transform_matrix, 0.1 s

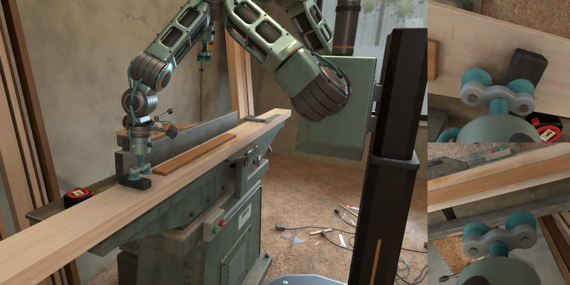R 450 87 347, 0 0 -100, 0 100 0, 40. L 466 401 63, 0 3 -100, 0 100 3, 0. Camera -42 1030 371, 42 -87 -26, -90 -44 3
right matrix: -1.000 0.000 0.000 0.450 0.000 1.000 0.000 0.087 0.000 0.000 -1.000 0.347; gripper: 0.040
left matrix: -1.000 0.001 0.004 0.466 0.001 1.000 0.032 0.401 -0.004 0.032 -0.999 0.063; gripper: 0.000

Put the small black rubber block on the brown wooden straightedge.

right matrix: -1.000 0.000 0.000 0.450 0.000 1.000 0.000 0.087 0.000 0.000 -1.000 0.348
left matrix: -1.000 0.001 0.005 0.466 0.001 1.000 0.006 0.401 -0.005 0.006 -1.000 0.081
